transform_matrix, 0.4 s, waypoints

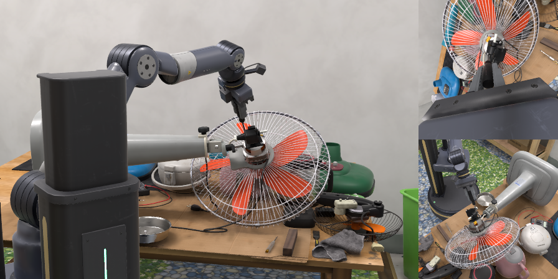R 259 -681 371, 36 -49 -80, -92 -3 -40, 21. Camera -1120 416 683, 79 -57 -22, -58 -82 1
matrix: -0.169 -0.916 0.363 0.259 -0.874 -0.031 -0.486 -0.681 0.456 -0.399 -0.795 0.371; gripper: 0.021

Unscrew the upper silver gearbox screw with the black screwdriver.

matrix: -0.278 -0.889 0.364 0.260 -0.872 0.074 -0.485 -0.682 0.404 -0.452 -0.795 0.371; gripper: 0.000
